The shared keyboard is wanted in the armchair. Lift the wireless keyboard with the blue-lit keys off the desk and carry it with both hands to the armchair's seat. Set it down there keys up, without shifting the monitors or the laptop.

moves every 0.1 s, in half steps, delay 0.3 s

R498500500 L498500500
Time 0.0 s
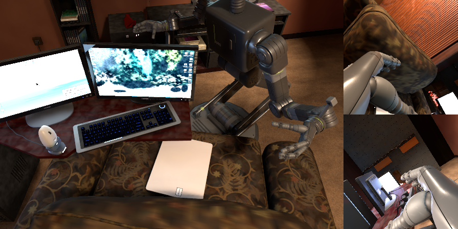C547 R460671572462513408410471533096t515488623i521606624m504606625r487607622l472604602e574668627 L593661376400506503503497600096t515512623i521394624m504394625r487393622l472396602e636707461

hold
Ri501500500r500489501l500498501
Ri502500500m501500500r500458494l502476507
Ri502500500m502500500r502437467l506446496
Rm502500500r503450448l507440468
Rl505463455
Rr501497480l501490465
Rl500500486
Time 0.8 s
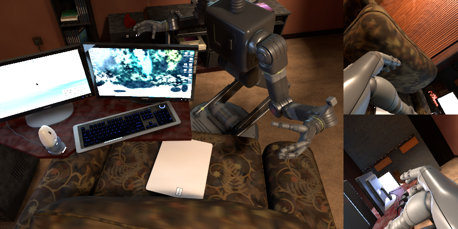C547 R460671572462513408410471533096t515488623i523605624m505606625r488561613l474576609e574668627 L593661376400506503503497600096t515512623i521394624m504394625r487393622l472396602e636707461

Ri500498501r500501495l500501494 Lr500501500
R505502490500498500500t500506501i500492501m500494500 L494498497502502498500t500494501i500506501m500506500r500506500l500504502
R517506476498492500500t500511501m500488500 L484494498504504496500t500489501i500511501m500512500r500512500l500509504
R533512455496486500500t500508501m500489500 L470490497507506495500t500489501i500512501m500512500r500512500
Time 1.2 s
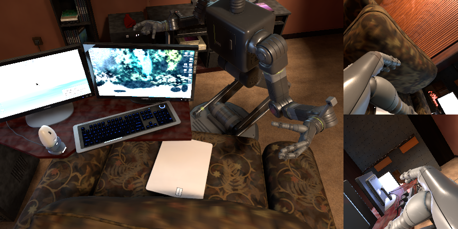C547 R460671572462513408410471533096t515488623i523605624m506606625r490539570l478538562e574668627 L593661376400506503503497600096t515512623i521394624m504394625r487393622l472396602e637707461

R547518435496478498500t500506500i501496500m500495500 L454488497511510491500t500488500i500512500m500512500r500512500
R561522420498474498500t500505501i500497500m500499500 L444486496513512489500t500488500i500511500m500512500r500512500l501505503
R570526413498470498500t500516501i500492501m500493500r500500498l500500498 L436484497515514488500t500488500i500511500m500512500r500512500l501510503
R574526411500470500500t500503500i500499500m500498500r500500499l501500500 L434484497517514488500t500488500i500511500m500512500r500511500l500512502
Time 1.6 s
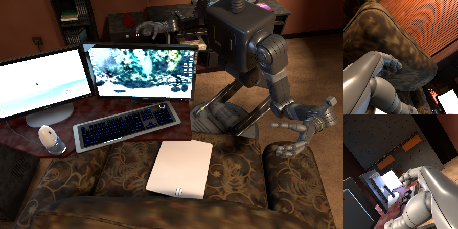C547 R464672567467511406408471528084t515497624i523597625m506595625r490540566l479539560e576668626 L590660376400508506505494600079t515501624i521407626m504406625r488406622l472404606e639705457

R576528414502470500500t500510500i500495501m500494500r500500498l501500499e504498498 L432486497517514488500t500494500i500502500m500501500r500505500l500510501
R577528416504468500500t500492499i500502499m500503500r500500501l500500501e498496504 L432486499517512488500t501482498i500508499m500504499r500504500l500507500
R579530418506468501500e491494507 L432488499517512490500t500499500i500502500m500503500
R579532420510468501500e480488518 L430488500517512490500t500494499i500506499
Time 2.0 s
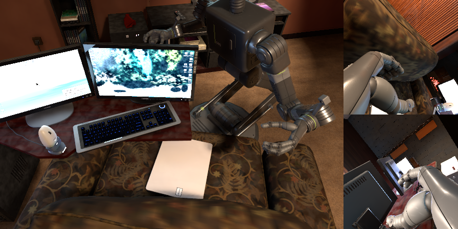C547 R476677552483510402405472513068t515508625i523591626m506591625r490540565l479539559e577668626 L579658376402514515513485598053t515487624i521420626m504419625r488419622l473414609e643702449

R583532422512466503500e472490519 L430490500519512490500t499506500i500499500
R585534425515464506500t500499500e461492522 L427494502519512490500t500504500
R586532429517464508500e453492523 L427494502519510490500
R585534435519464512500 L427498504519510490500
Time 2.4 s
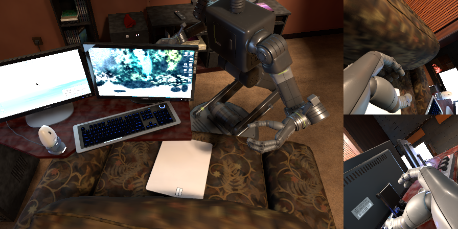C547 R492682536503513401404471493077t515501624i523593625m506593625r490540566l478539560e576667626 L567656376405518525519472594040t515479624i521425625m504423625r488423622l473421609e645696437

R583538441521464514500 L427498504521510492500
R576536448520464518500 L429500504521510494500
R573536456520466520500 L429502506521510494500
R568534465518466522500 L429506508519510494500
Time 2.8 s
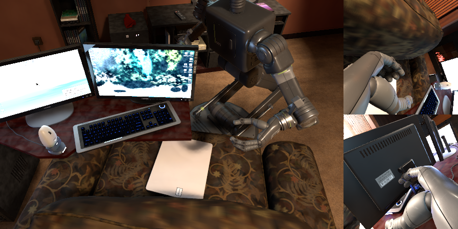C547 R510689522524524406410469469079t515500624i523593625m506594625r490540566l478539560e568666630 L553655377408521534524459588044t515483624i521424625m504424625r488423622l473421609e644689425

R564534471518468524500 L429508508519510494500
R557532476517468528500 L428510510521508494500
R553530480515470530500 L430512511521508494500
R548530485513470530500 L432516513521508494500
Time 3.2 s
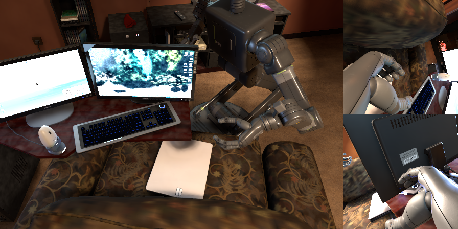C547 R526697513542541419426463444079t515500624i523593625m506594625r490540566l478539560e548667635 L539656379413519545528445579044t515483624i521424625m504424625r488423622l473421609e639681412

R543530489509470531500 L432518513521510496500
R539530494509472531500 L432520515523510496500e449496472
R537528496507472533500 L434522515523510496500e442504476
R532526499504474535500 L436524515521510494500
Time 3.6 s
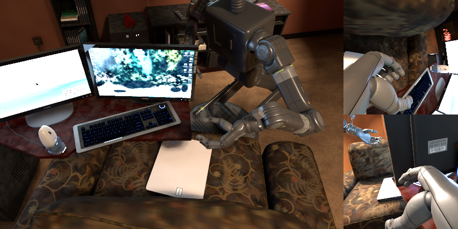C547 R536703510547555431444458429079t515500624i523593625m506594625r490540566l478539560e534667634 L527658381416516551530435570044t515483624i521424625m504424625r488423622l473421609e635676406

R528526501502474534500 L436526515521510494500
R526526505502476536500 L436524517521510494500
R523526507502476536500 L438528517521508494500
R521524508500476536500 L440528518519508494500
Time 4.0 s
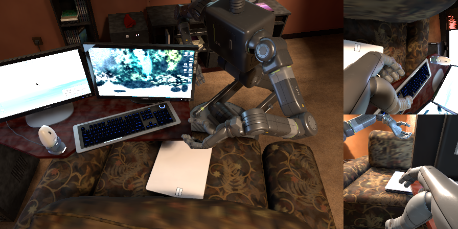C547 R543710509544569443470451418079t515500624i523593625m506594625r490540566l478539560e511667628 L513663385420510560532424556044t515483624i521424625m504424625r488423622l473421609e622677400

R519524510500476536500 L440530520519510492500
R517524510498478536500 L440528520517510490500
R515522510498480538500 L440528520517510490500
R513522509496480538500 L440528518517508488500
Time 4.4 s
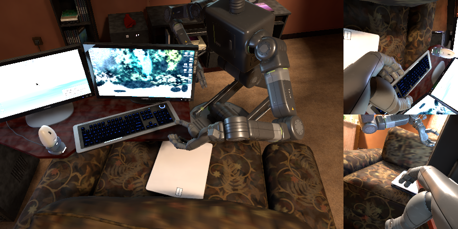C547 R546715510536578449493448415079t515500624i523593625m506594625r490540566l478539560e500667623 L503668388424505565532417545044t515483624i521424625m504424625r488423622l473421609e612679400

R511520511496480538500 L440530518517506488500
R509520513496480538500 L440528516516506486500
R509520513496480540500 L440528518514506485500
R507520513496482540500 L440526516514504483500
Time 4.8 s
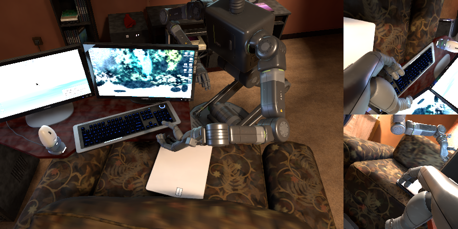C547 R549720511522585452517448416079t515500624i523593625m506594625r490540566l478539560e495668618 L491674392429502570529410533044t515483624i521424625m504424625r488423622l473421609e599680400

R507518513496482540500 L438526515514502483500
R505518513496482540500e486506482 L438524513512500483500
R503516512496482540500e488506483 L438524515510500483500
R503516512494484540500e492508485 L438526515510498481500
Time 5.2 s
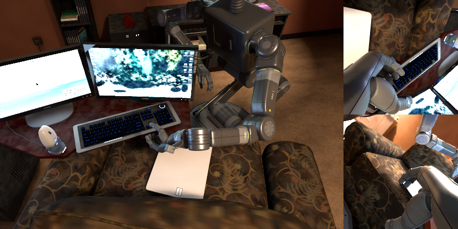C547 R549724514506587452540454421079t515500624i523593625m506594625r490540566l478539560e492668615 L480680395432502573521405522044t515483624i521424625m504424625r488423622l473421609e585678401

R503516512494484540500e497510490 L438524513508496483500
R503516512494484540500e499510492 L440524514506494483500
R501516512496484540500e501510492 L440524514506490485500
R501514512496484540500 L440526514506488485500
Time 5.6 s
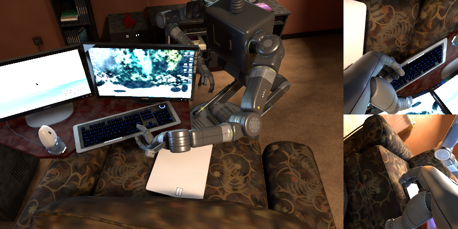C547 R549728516489585449560465428079t515500624i523593625m506594625r490540566l478539560e490670613 L468685398432504574510402515044t515483624i521424625m504424625r488423622l473421609e571674403

R501514512496486540500 L442528514503486486500
R499514512496486540500 L446528512501486488500
R499514512496486540500 L452526513501486490500
R499512512496484540500 L463520508501486492500
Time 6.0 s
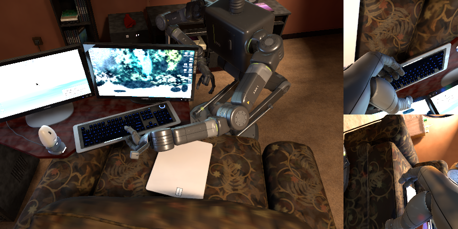C547 R549731518471577444575483437079t515500624i523593625m506594625r490540566l478539560e490672611 L454691400429509570497401510044t515483624i521424625m504424625r488423622l473421609e556668409

R501512512495484542500 L473514507501490494500
R499510512497486542500 L487508505
R499510512497488542500 L496502502500496500500
R498510514498488540500e507516493
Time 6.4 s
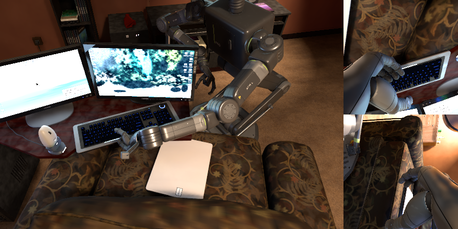C547 R547733520457566438583502445079t515500624i523593625m506594625r490540566l478539560e492675610 L445696402424513563490401509044t515483624i521424625m504424625r488423622l473421609e549664413

R498510514498486540500
R497508512497486542500
R497506512497488542500
R499506512499488542500
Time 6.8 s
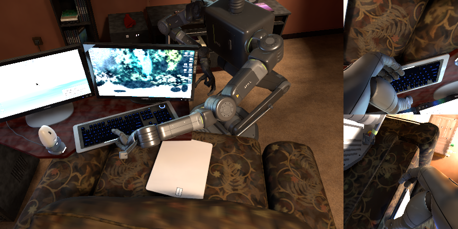C547 R547735522448554434584522451079t515500624i523593625m506594625r490540566l478539560e493677610 L444697403422514562489401508044t515483624i521424625m504424625r488423622l473421609e548665414

R498506514499488542500
R498506514499488542500e523510511
R497504514500488540500e525508513
R497502514502490540500
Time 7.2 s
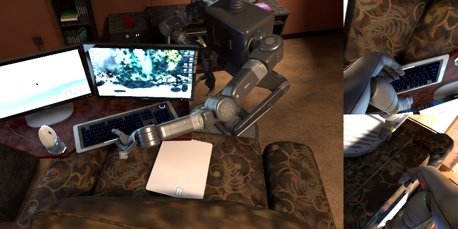C547 R546736524441538429579544458079t515500624i523593625m506594625r490540566l478539560e495680609 L444697403422514562489401508044t515483624i521424625m504424625r488423622l473421609e548665414

R498502514501490542500
R499500512501490542500
R498500514501490542500
R498498514503490543500
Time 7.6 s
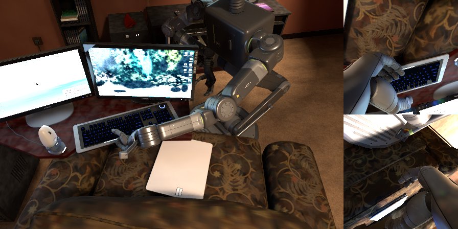C547 R545736526439522424568564464079t515500624i523593625m506594625r490540566l478539560e499682611 L444697403422514562489401508044t515483624i521424625m504424625r488423622l473421609e548665414

R500498516503492543500
R500496516505492543500
R500496516505494543500
R502494516506494541500
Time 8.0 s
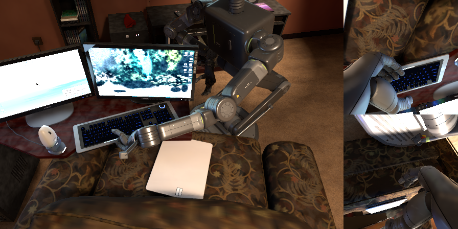C547 R544736529440506420549581469079t515500624i523593625m506594625r490540566l478539560e502684611 L444697403422514562489401508044t515483624i521424625m504424625r488423622l473421609e549665414

R502492516506494541500e514512498
R504490519507494543500
R504488519507496543500
R506488521508496541500
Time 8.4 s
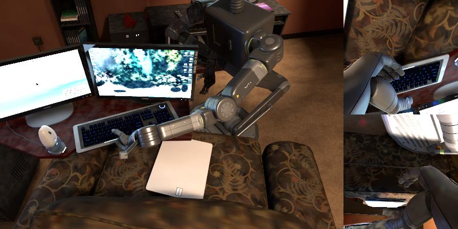C547 R545735532444493417526593474079t515500624i523593625m506594625r490540566l478539560e506686612 L444697403422514562489401508044t515483624i521424625m504424625r488423622l473421609e549665414

R506486519508498541500
R506486519510498539500
R508486517510500535500
R506486517507500529500
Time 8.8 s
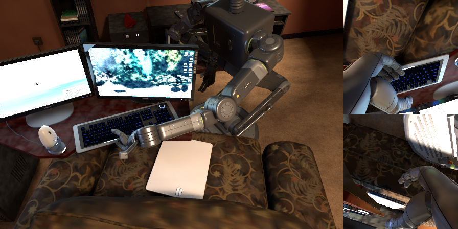C547 R545733535451482415500598480079t515500624i523593625m506594625r490540566l478539560e509688612 L444697403422514562489401508044t515483624i521424625m504424625r488423622l473421609e548665414

R507490513506500521500
R503492506503500512500
hold
R502498500
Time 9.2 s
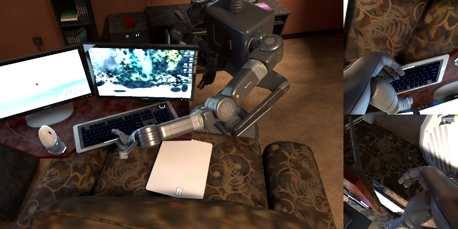C547 R547730539457477413476596486079t515500624i523593625m506594625r490540566l478539560e514689613 L444697403422514562489401508044t515483624i521424625m504424625r488423622l473421609e548665414

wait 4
L502496500
R502496500
hold
L504496500
hold
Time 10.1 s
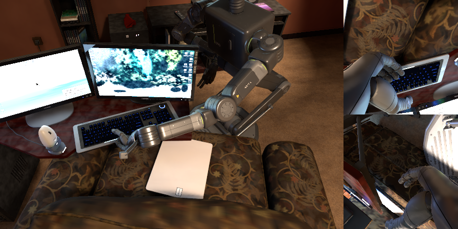C547 R547729539458476413473595487079t515500624i523593625m506594625r490540566l478539560e514689613 L444697403422514562489401508044t515483624i521424625m504424625r488423622l473421609e548665414

hold
hold
Re496506496 L500506500e496506504
Re494512497 L500516500e493524505
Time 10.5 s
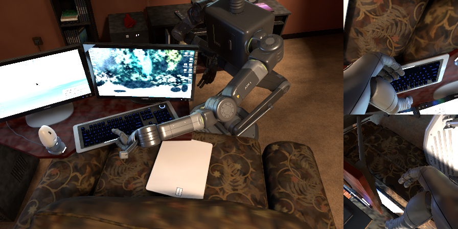C547 R547729539458476413473595487079t515500624i523593625m506594625r490540566l478539560e514689613 L444697403422514562489401508044t515483624i521424625m504424625r488423622l473421609e549665413

R500496500e492520501 L500526502500500498500e494544503
R500496500e491526505 L502532502e496562500
R500496500500500502500e491532507 L502536500e498574496
Re493538507 L502540498e499584494
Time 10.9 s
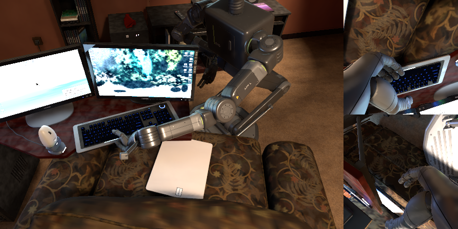C547 R547729539457476413473595487079t515500624i523593625m506594625r490540566l478539560e514691613 L444700403423514562489401508044t515483624i521424625m504424625r488423622l473421609e548669414

R502496500e493542509 L502544498e497590492
Re493544507 L500544498e495592493
Re493544507 L500540500e492588495
R502498500e495542506 L502534502e492584495
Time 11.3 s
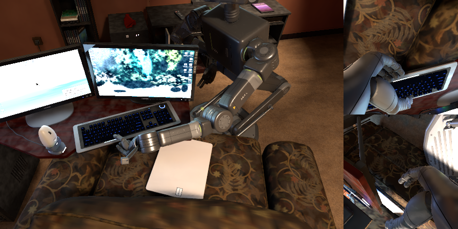C547 R547729539458476413472595487079t515500624i523593625m506594625r490540566l478539560e512698614 L444709403423515561488401508044t515483624i521424625m504424625r488423622l473421609e548684413

Re497540506 L502530502e490576497
R502500500e498534504 L502524500e490566499
Re498528504 L502518500e488552501
Le490538503
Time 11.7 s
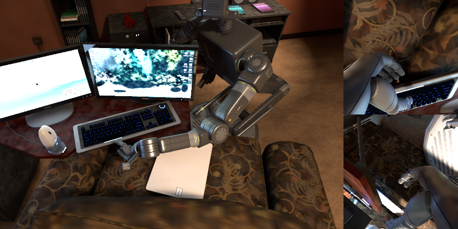C547 R547729539458476413472595487079t515500624i523593625m506594625r490540566l478539560e511704615 L444716403422515561488401508044t515483624i521424625m504424625r488423622l473421609e547697413

L502500502
L500494502500500502500
hold
L502500500
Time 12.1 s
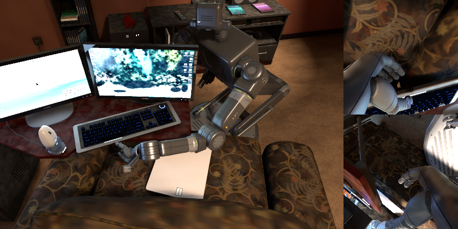C547 R547729539458476413472595487079t515500624i523593625m506594625r490540566l478539560e511710616 L444719403422514561488401508044t515483624i521424625m504424625r488423622l473421609e545709413

hold
hold
L486504497504500504500t500497500i500503500m500504500r500503500l500504500
L468508497507500509500t500495500i500505500m500505500r500505500l500505500
